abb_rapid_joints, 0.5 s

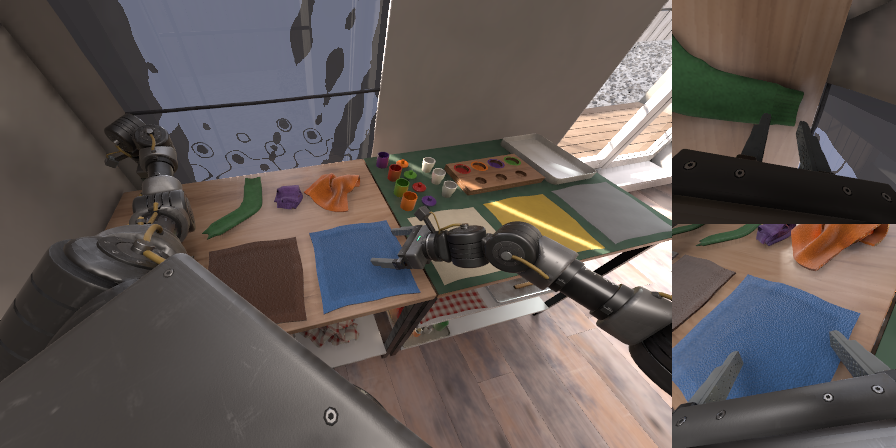R joints 71 10 -89 86 -36 0 67, 510 148 764, 0 79 -62, 100 0 0, 110. L joints 31 50 42 53 46 -100 32, 318 872 773, 8 19 -98, 67 72 20, 33. Torso joints 602. Base. Head 34 49. Camera 115 45 1295, 54 37 -75, 56 -83 0
T_ROB_R: MoveAbsJ [71.1,10.0,-89.2,86.2,-36.4,-0.4,66.7], vmax, fine, tool0;
T_ROB_R: g_MoveTo 110.0;
T_ROB_L: MoveAbsJ [30.9,50.2,42.0,52.9,45.9,-100.2,32.4], vmax, fine, tool0;
T_ROB_L: g_MoveTo 33.3;
Set_torso [602.0];
Set_base [0.0,0.0,0.0];
Set_head [34.3,48.8];

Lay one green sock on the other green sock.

T_ROB_L: MoveAbsJ [44.9,56.9,38.2,27.2,32.9,-93.0,41.3], vmax, fine, tool0;
Set_head [34.2,48.8];
